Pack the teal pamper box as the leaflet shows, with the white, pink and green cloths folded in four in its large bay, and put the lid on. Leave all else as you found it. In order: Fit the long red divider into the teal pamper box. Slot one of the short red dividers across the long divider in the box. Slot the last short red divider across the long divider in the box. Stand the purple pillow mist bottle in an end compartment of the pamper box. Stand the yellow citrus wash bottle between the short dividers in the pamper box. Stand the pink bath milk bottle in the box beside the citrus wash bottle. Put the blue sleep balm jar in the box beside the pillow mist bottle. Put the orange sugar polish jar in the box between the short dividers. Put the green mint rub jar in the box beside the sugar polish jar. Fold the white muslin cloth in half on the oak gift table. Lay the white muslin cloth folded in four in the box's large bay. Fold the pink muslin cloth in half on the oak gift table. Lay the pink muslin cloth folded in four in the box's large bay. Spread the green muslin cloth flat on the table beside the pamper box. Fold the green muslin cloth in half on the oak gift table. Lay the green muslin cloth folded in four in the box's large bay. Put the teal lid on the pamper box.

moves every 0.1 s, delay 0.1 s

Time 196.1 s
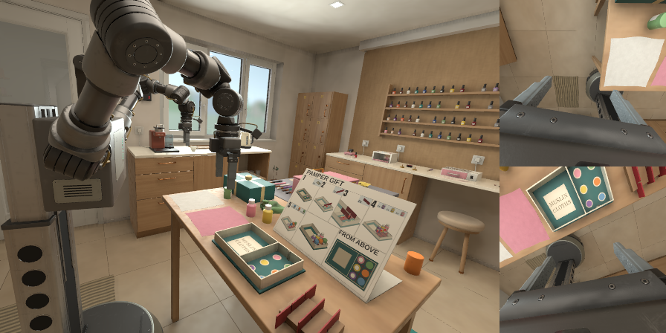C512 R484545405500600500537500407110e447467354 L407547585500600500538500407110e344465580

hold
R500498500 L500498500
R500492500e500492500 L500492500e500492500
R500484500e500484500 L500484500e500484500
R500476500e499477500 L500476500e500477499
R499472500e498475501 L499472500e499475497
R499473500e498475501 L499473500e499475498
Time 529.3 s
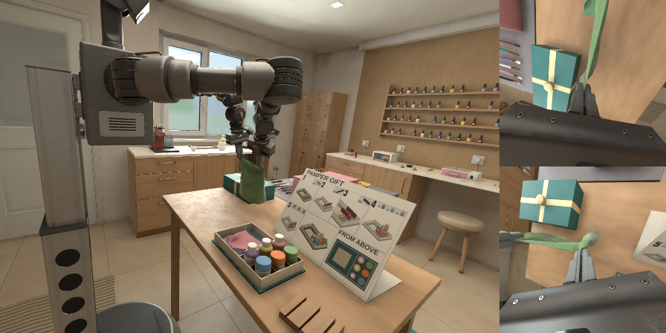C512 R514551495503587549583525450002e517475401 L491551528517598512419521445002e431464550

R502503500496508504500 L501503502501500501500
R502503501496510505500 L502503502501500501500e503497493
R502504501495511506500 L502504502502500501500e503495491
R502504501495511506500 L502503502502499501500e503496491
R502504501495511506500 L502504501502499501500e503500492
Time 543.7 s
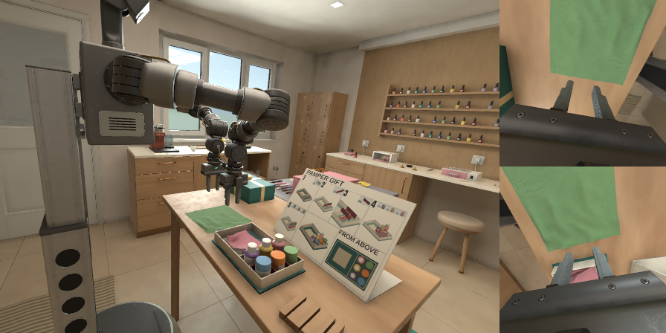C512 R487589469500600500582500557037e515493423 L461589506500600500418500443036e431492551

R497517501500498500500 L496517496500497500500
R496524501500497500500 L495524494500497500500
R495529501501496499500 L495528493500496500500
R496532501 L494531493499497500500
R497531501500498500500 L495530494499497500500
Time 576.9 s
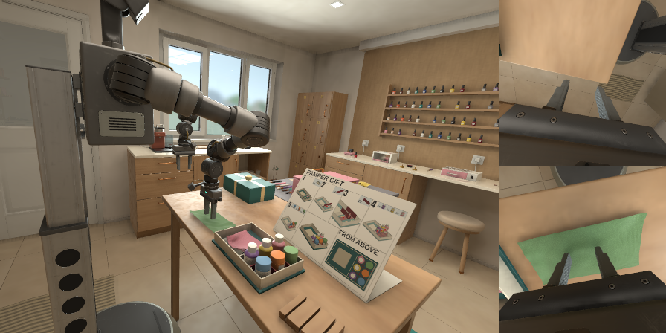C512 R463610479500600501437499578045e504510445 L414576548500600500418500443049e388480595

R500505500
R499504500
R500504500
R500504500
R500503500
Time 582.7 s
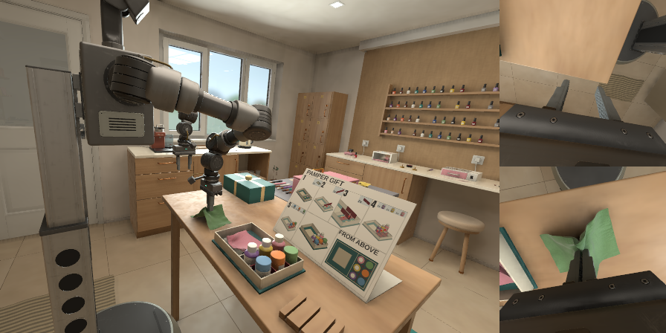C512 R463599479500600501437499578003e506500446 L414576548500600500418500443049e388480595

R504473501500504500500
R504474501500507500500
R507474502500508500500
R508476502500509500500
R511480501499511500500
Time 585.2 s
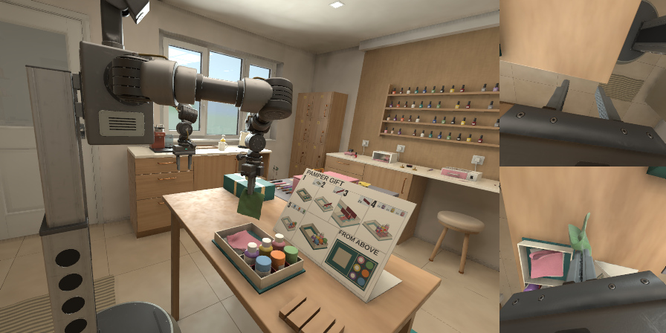C512 R508578475500600500558500582003e516484420 L414576548500600500418500443049e388480595

R520502488500512499500e502500487
R519504484500509499500e502500484
R517506481500507500500e502503482
R516507479500506500500e502505481
R516507479500506500500e501504478
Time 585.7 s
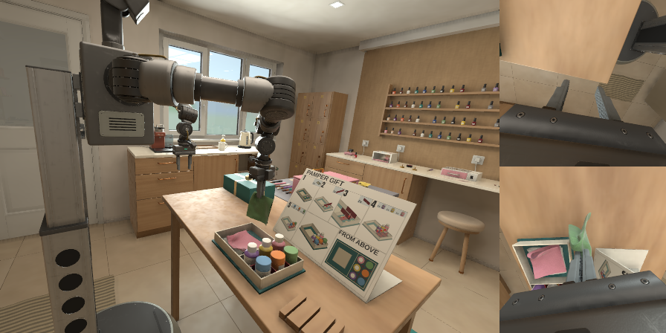C512 R517580468500600500572500570003e517485412 L414576548500600500418500443049e388480595

R516507479500507500500e501503481
R516508478500507500500e501504482
R516506480500506500500e500503482
R515506481500506500500e500504484
R513505483500505500500e500503487
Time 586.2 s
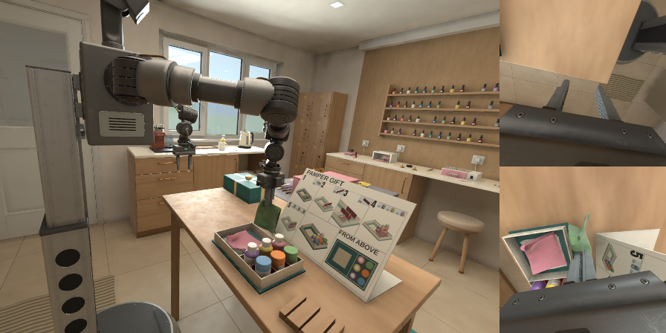C512 R525583458500600500579500562003e517487403 L414576548500600500418500443049e388480596

R510505486500504500500e500502490
R507502491500503500500
R505501495
R502500498
hold
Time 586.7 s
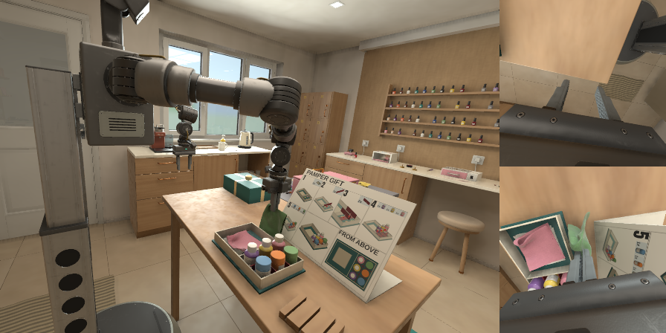C512 R529585452500600500582500557003e517487400 L414576548500600500418500443049e388480595

hold
hold
hold
R500500500
hold
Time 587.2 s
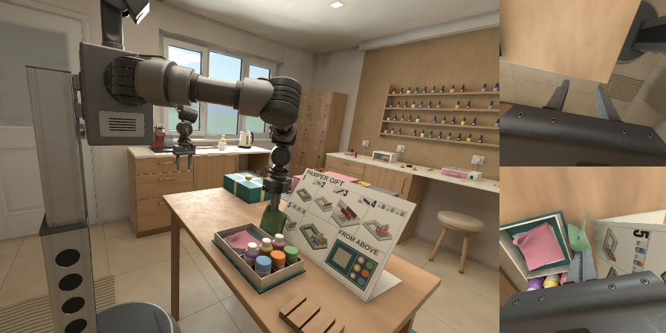C512 R529585452500600500582500557003e517487400 L414576548500600500418500443049e388480595

hold
hold
hold
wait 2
R498500499
R496501497501501499500
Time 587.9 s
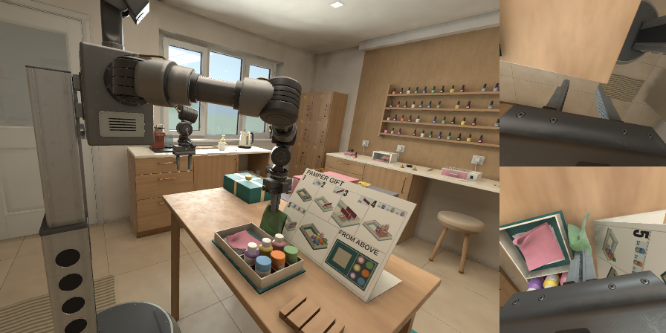C512 R529585452500600500582500557003e517487400 L414576548500600500418500443049e388480595

R492502494
R489502492501500498500
R485503489501500498500
R482504488502500498500
R481505487502500498500
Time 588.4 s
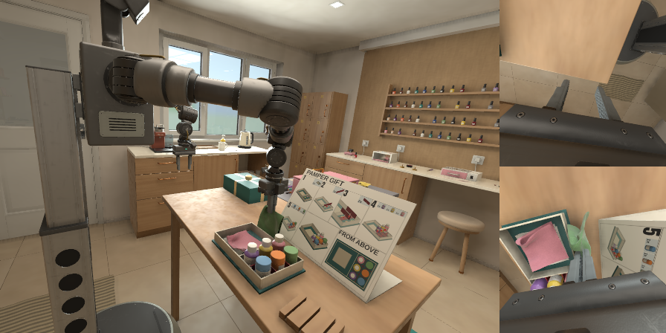C512 R524586449503600502582497557003e516489393 L414576548500600500418500443049e388480595

R481505487502500498500
R482506487503500497500
R482508487503500495500
R483510488504500494500
R484511489505500494500
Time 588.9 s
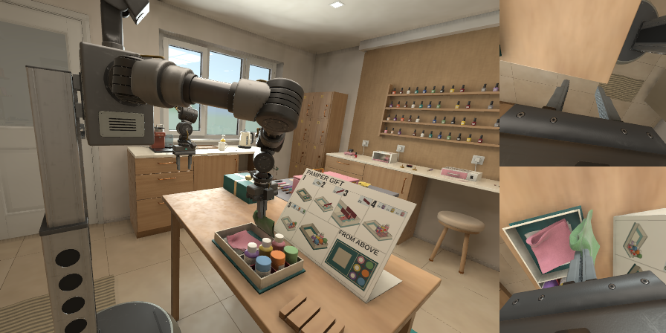C512 R515590443509599506582489557003e515492384 L414576548500600500418500443049e388480596

R484512489505500493500e495508482
R484512489505500493500
R484511489506500492500
R484512489506500492500
R485512490507500491500
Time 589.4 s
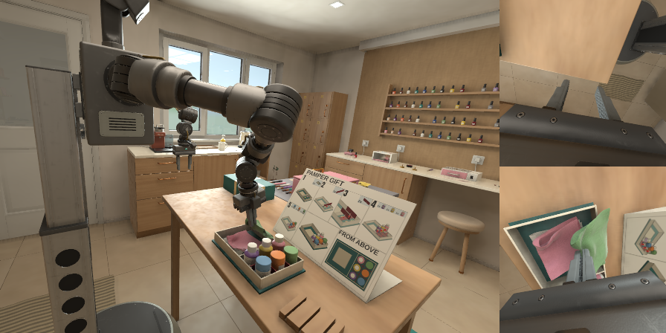C512 R507596437521597515579474555003e511498375 L414576548500600500418500443049e388480596

R485512490507500491500
R485512490507500491500
R485512490507500491500
R485512491507500491500
R486511491507500491500
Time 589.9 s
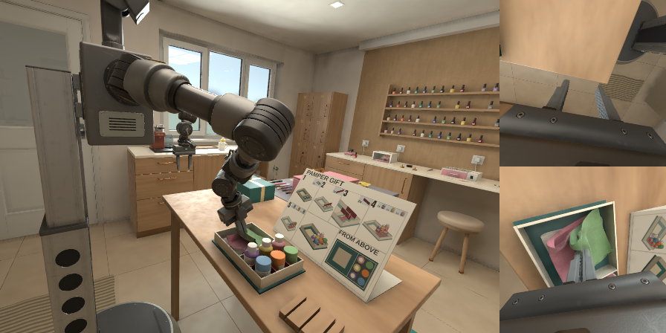C512 R500602433535590525574457551003e503507361 L414576548500600500418500443049e388480596

R489508491507500492500e472526471
R491507492506500493500e474527478
R494505494504500494500e481523488
R497504497503500495500e488518496
R499502499
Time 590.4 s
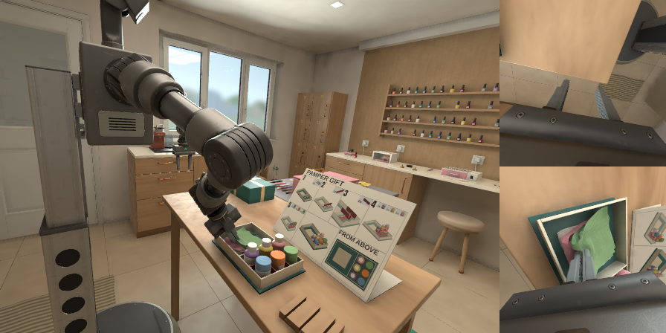C512 R494606428545583532569444547003e492518353 L414576548500600500418500443049e388480596

hold
hold
hold
R500500499500503500500
R501500498500506500500
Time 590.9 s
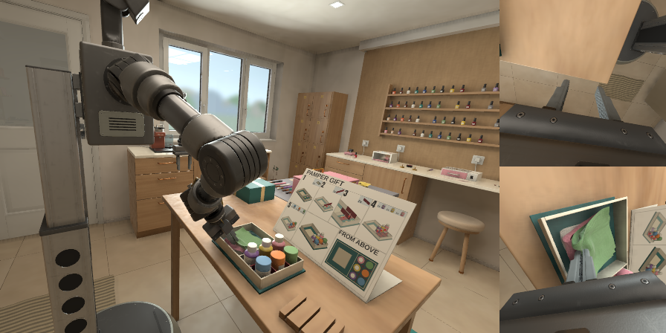C512 R494606428547582532568443546003e492519353 L414576548500600500418500443049e388480595

R501500497500508500500
R501500496500508499500
R500500497500507499500
R500499498500505500510
R502499499
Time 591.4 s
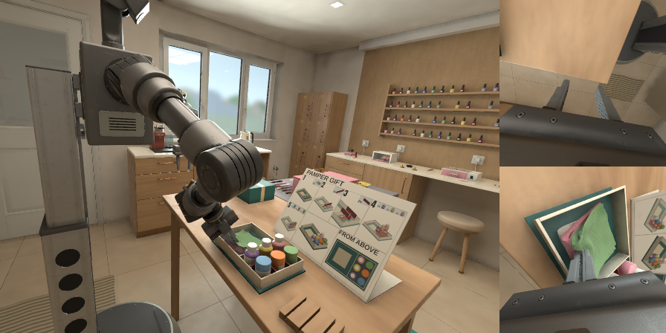C512 R494606427551582527573443537003e490523354 L414576548500600500418500443049e388480595

R503498501500501500517
R504498501
R502498501
R502498501
hold
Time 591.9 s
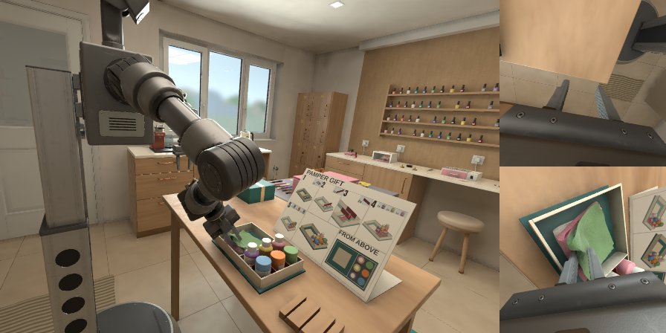C512 R496605427551582526573443537020e491522354 L414576548500600500418500443049e388480595

R498496499
R495492497
R492487496
R491485496
R494487498500499502500
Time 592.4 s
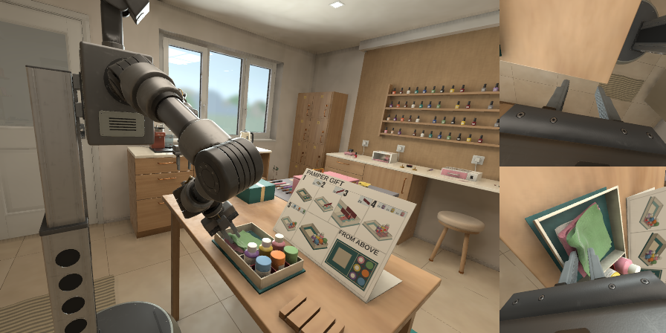C512 R493601426551582526573443537020e489523352 L414576548500600500418500443049e388480595

R497490500499499504503
R498491504499498506500e522463504
R497492501498498506500e526459510
R497491499498499507500e526460515
R497491496497499507504e524464519
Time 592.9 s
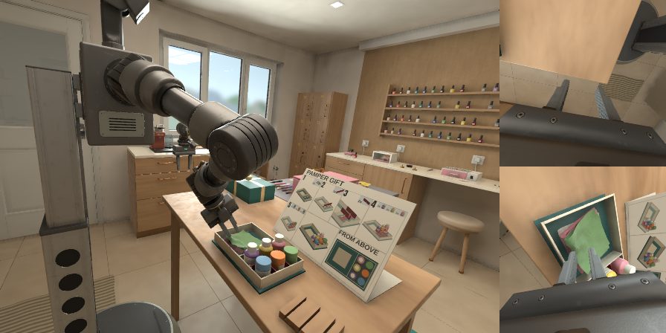C512 R492596427543586526577450540023e498507354 L414576548500600500418500443049e388480595

R498489497496498509500e527463529
R501485497494498512507e527463536
R508484499492499513500e525464537
R514485502490500514507e519469535
R517486507489500514500e515475531
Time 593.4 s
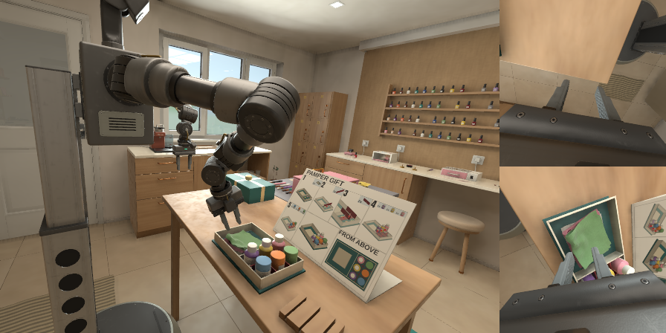C512 R493589427525595520583469546040e509491368 L414576548500600500418500443049e388480595

R519486509488500513507e512483526
R519486510489499513500
R518486510490499513500
R515488509492500510500
R510491507494500507500
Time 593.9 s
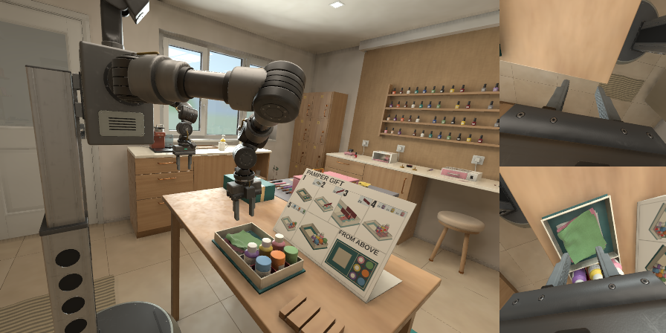C512 R502583432504600504587495550047e514483378 L414576548500600500418500443049e388480595

R505495504496500504500
R502497501498500502503
hold
hold
hold
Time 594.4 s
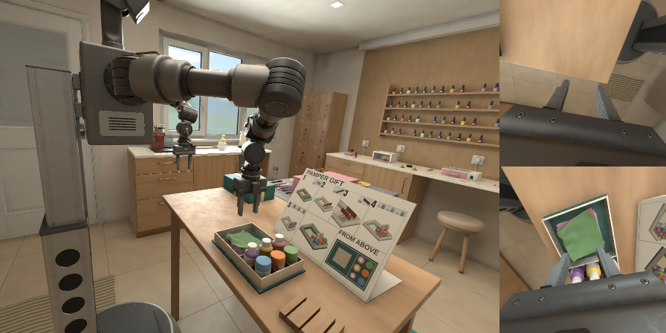C512 R503581433500600500587500550050e514482381 L414576548500600500418500443049e388480595

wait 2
R500501500500501500500
R499501500500502500500
R499501499500505500500
R498502499500507500503
R498503498500510500500
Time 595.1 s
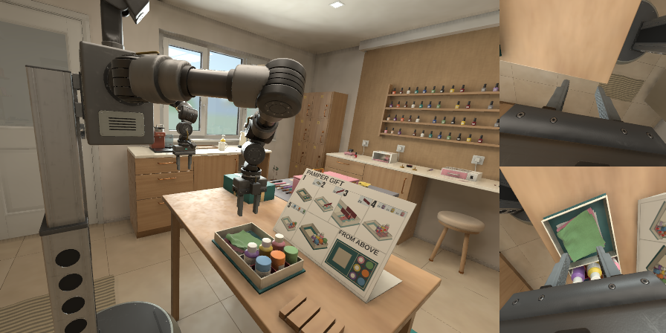C512 R503582433500600500589500546050e514482381 L414576548500600500418500443049e388480595

R498504498500512500505
R497504498500515500500
R497505498500517500500
R496505497500518500500
R496505497500518500504
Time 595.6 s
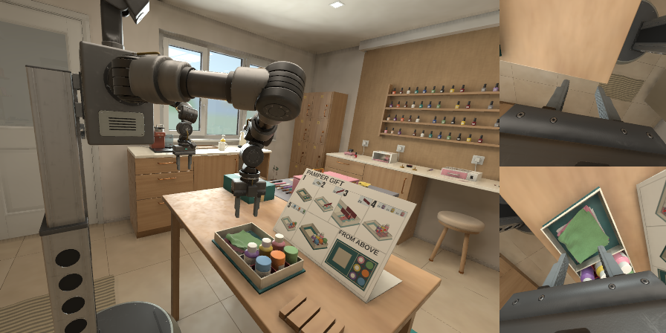C512 R502584432500600500597500523055e514484380 L414576548500600500418500443049e388480595

R496506497500518500500
R497506497500518500500e500502499
R496505497500518500500
R496505497500518500505
R496505498500519500500
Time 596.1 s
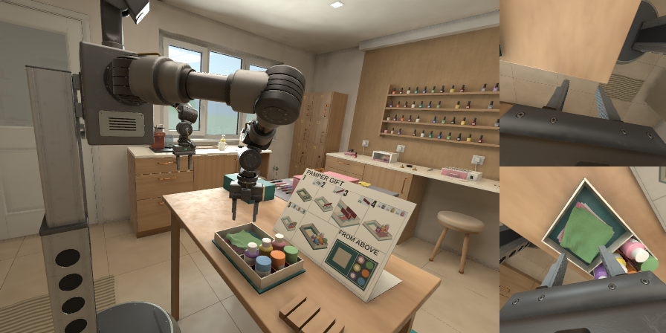C512 R500587430500600500600500492064e514486380 L414576548500600500418500443049e388480595

R496506497500519500500
R496505497500518500500
R496505497500518500504
R496506497500519500500
R496507497500519500500
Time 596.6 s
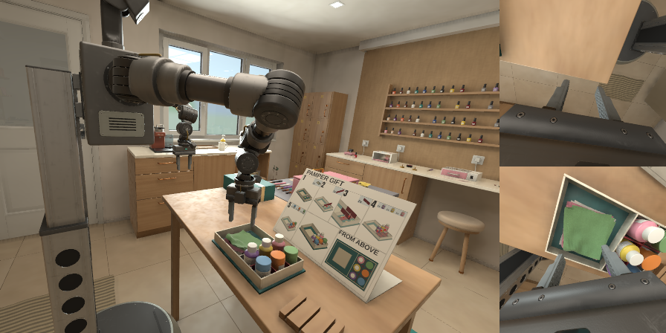C512 R498589429500600500592500461068e513489379 L414576548500600500418500443049e388480595

R497508498500518500500
R498510498500518500500e500505500
R498514498500518500500e500506503
R498518499500518500500
R498522499500517500500
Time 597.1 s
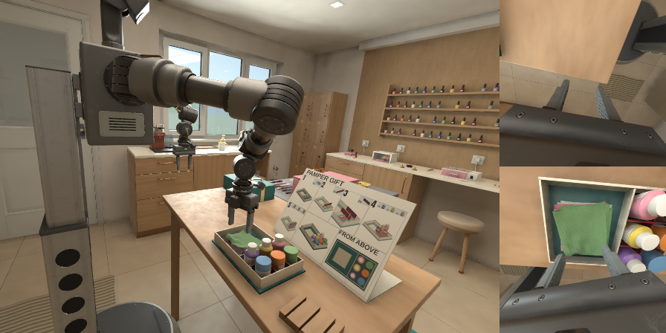C512 R497595428500600500575500434068e513492379 L414576548500600500418500443049e388480596

R498523499500515500500
R499521498500509500500
R498518499
R498515499
R498513499
